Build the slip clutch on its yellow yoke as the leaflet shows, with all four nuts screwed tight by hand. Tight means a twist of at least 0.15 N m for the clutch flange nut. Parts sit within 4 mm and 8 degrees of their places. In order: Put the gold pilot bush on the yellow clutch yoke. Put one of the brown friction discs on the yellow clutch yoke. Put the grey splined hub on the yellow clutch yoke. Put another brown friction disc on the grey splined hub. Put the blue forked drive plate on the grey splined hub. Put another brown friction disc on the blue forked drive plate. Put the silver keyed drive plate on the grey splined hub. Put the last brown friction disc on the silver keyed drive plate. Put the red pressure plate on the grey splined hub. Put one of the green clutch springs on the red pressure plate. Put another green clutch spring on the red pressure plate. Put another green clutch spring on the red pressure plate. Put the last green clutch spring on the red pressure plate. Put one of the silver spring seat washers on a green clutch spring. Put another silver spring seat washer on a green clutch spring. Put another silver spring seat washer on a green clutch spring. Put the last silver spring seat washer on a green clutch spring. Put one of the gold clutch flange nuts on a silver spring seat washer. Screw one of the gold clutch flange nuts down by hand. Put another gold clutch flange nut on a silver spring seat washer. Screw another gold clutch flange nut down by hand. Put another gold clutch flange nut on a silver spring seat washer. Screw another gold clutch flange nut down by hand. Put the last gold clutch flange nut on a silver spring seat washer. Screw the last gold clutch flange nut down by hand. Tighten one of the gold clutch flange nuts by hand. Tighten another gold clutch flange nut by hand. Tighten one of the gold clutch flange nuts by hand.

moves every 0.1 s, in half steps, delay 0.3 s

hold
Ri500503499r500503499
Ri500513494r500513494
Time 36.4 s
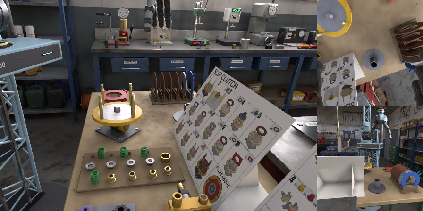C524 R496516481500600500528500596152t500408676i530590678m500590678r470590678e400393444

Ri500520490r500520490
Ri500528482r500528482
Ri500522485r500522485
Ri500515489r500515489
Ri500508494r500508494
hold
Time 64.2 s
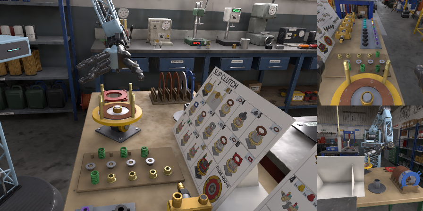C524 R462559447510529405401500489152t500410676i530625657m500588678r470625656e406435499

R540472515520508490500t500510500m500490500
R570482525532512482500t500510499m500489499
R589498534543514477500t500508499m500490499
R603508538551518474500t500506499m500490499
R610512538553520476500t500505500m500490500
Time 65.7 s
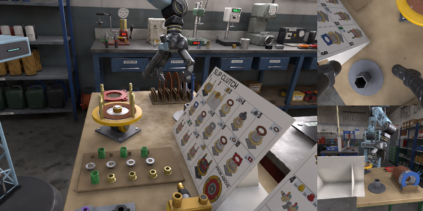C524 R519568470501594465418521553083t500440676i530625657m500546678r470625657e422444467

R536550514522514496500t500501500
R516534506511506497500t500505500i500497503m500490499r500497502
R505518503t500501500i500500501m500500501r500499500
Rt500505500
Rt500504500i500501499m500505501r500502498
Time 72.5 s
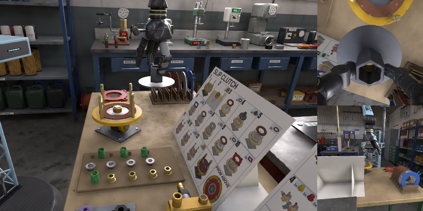C524 R496552458501600500449500586039t500467676i530596676m500530678r470594676e403421439

R401494457501510502500
R431498471
R459500483501504502500
R483500493
hold
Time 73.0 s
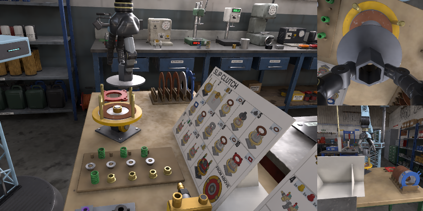C524 R469549446501600500457500590039t500467676i530595676m500530678r470594676e382405435

hold
hold
hold
hold
R495496497
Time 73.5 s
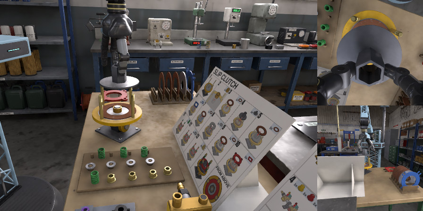C524 R466550444500600501458500591039t500467676i530595676m500530678r470594676e379403435

R490498495500498500500
R488502493
R486506494502498501500
R491510497
R495514497
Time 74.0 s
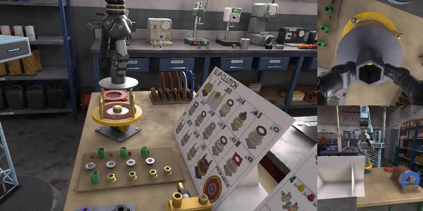C524 R465551444500600501457499590039t500467676i530595676m500530678r470594676e379403434

R498518499
R498522499
R499528498
R500534500
R498542501
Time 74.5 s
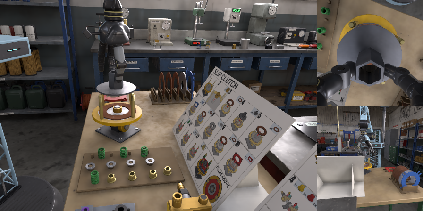C524 R463556443499600502457498590039t500467676i530595676m500530678r470594676e381405433

R498542501
R498540501
R500534500
R500526500
R500520500
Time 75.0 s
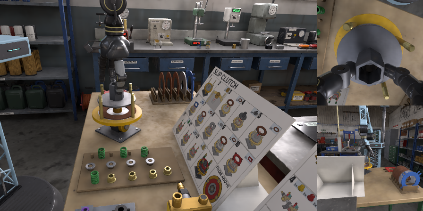C524 R463568443499600502456498590039t500467676i530595676m500530678r470594676e388410432

R498514499
R498512499
R500506500
R500500500
hold
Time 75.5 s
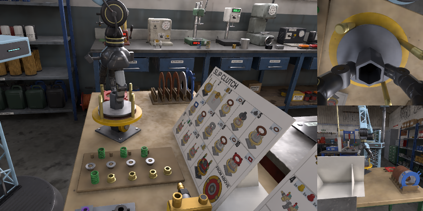C524 R463576443499600502457498590039t500467676i530595676m500530678r470594676e394414431

hold
R498498501t500517495m500474491
R498494501t500506499m500491498
R500480500t500499500m500501500
R500464500
R500440500499502498500t500499500e462468512
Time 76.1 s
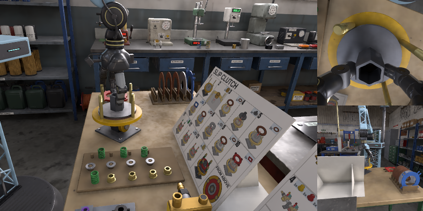C524 R463577443499600502457498590039t500467676i530595676m500530678r470594676e395415431

R501424504t500499500m500500499e452460514
R509422522501504498500t500496500i500512494m500504500r500513494e456464520
R520432544501506496500t500493500i500517491m500508500r500520489e468474526
R535458575501508496500t500490500i500517490m500511500r500523486e494490537
R549480600500508494500t500488500i500516489m500512500e518506547
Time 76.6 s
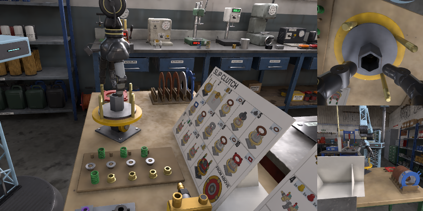C524 R463566443500600501457499590042t500465676i530595676m500531678r470594676e388409433

R557498612502510493500t500487500i500514490m500512500r500512491e533516555
R558504616502510493500t500487500m500512500r500507494
R556504617502510493500t500487500i500506495m500512500
R556508617502508491500t500487500m500512500r500503498
R558512616502508491500t500487500m500512500
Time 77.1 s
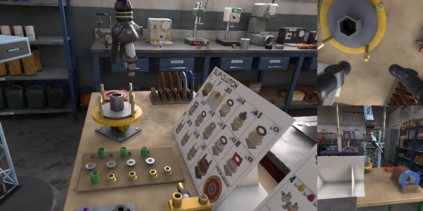C524 R473556463505600502464500593068t500453676i530619662m500545678r470619662e387407443

R557516619503510491500t500487500m500512500
R557518619503510491500t500487500m500512500
R556518617502508491500t500487500m500511500
R557516614502508491500t500488500m500511500r500501499
R557518612503508491500t500488500m500511500
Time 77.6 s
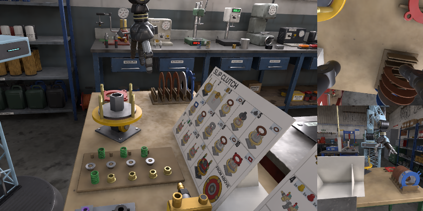C524 R488559494512599503472501596104t500435676i530624657m500562678r470624657e398415459

R548524598503508491500t500488500m500512500
R538530578502506493500t500490500m500511499
R523530547501504496500t500494500r500502498
R513526521t500495499
R503514503501500498500t500498499
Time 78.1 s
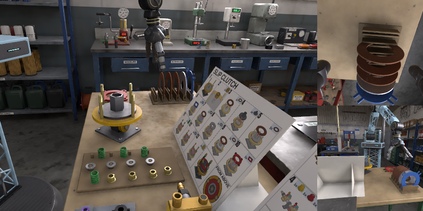C524 R503564523518598503480500598139t500418676i530625657m500580679r470623658e407427477

Rm500501500
Rt500499500
hold
hold
hold
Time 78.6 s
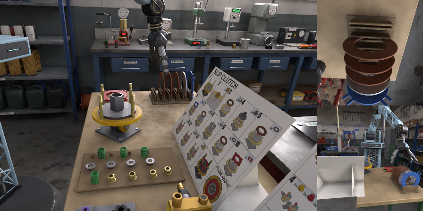C524 R506569530520598503482500598152t500411676i530625657m500587678r470623659e410433482

R500510500
R502524499
R502548499
R502564499
R500572500501500498500
R499574498e518536520
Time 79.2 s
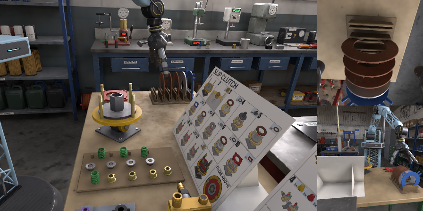C524 R507572530520598503482500598152t500410676i530625657m500588678r470623659e411434483

R499564498
R500550500
R499532498
R499520498
hold
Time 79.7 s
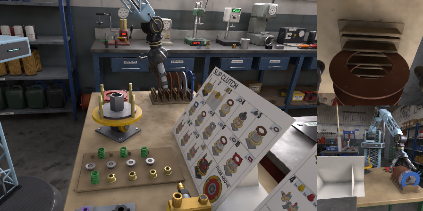C524 R507590530521598504482500598152t500410676i530625657m500588678r470623659e417443487

hold
hold
R498500501
R498500501
hold
hold
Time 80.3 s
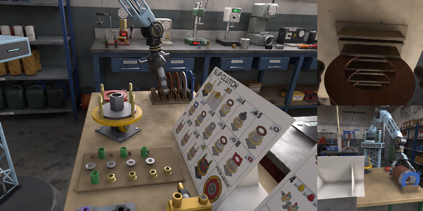C524 R507594529521598504482500598152t500410676i530625657m500588678r470623659e418446487

Rt500498498i500503497m500498500r500504496
Rt500497498m500494502
Rm500494501
Rt500500499i500503497m500494501r500504496
Rm500495501
Rt500502500m500495500
Rt500503500m500495500r500504496
Rt500504501m500496500
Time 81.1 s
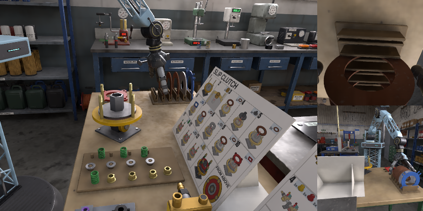C524 R507594530521598504482500598149t500408674i530626656m500581679r470623658e418446488

Rt500504501m500495500r500504496
Rt500505501m500495500r500504496
Rm500495500
Rt500504501m500495500r500504496
R498498499t500504500m500493500r500504496
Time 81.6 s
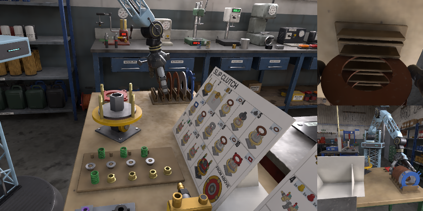C524 R507594530521598504482500598138t500413675i530627655m500574679r470624658e418446488

R498486499
R500470500t500505501r500504496
R500444500t500508502m500494501
R499424498t500509502
R495414491496498501500
R489416478489492503500
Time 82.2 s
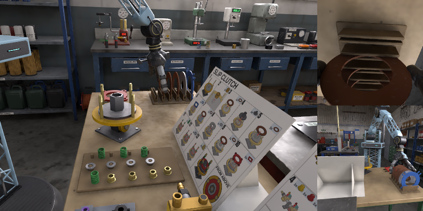C524 R506591530521598504482500598135t500414674i530627655m500573678r470625656e417444487

R477430457473480506500
R463444432459468508500
R451456412447458512500
R445462400439454514500
R443466394436452517500
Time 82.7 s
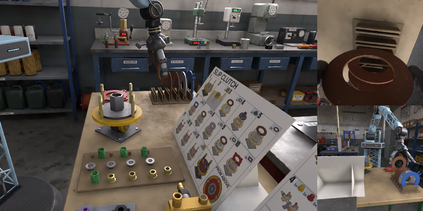C524 R504572525519598497475508596134t500418675i530627655m500575678r470626655e409432485

R441466395435454522500
R443464394435456528500
R442468392435460532500e480498537
R442474392434464537500
R441478393435466540500
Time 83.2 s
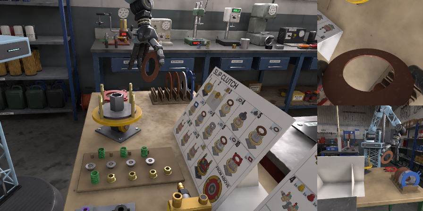C524 R490561499517589457437543564134t500418675i530627655m500575678r470626655e400424490

R439486389436470544500
R440494384437476546500
R440504391437480548500
R444508396441482547500
R454518416453486539500
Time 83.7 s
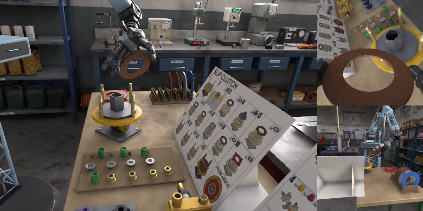C524 R475554470513559420409538513134t500418675i530627655m500575678r470626655e397424497

R467526439466490527500
R482530468479496515500
R492526488
R497516497
R499506498500500500500
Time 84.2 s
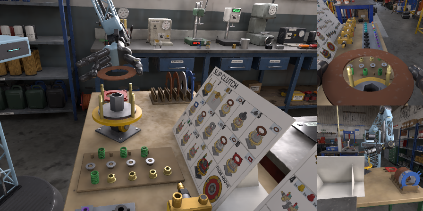C524 R462556446512525404401503489134t500418675i530627655m500575678r470626655e404435503

hold
hold
hold
hold
hold
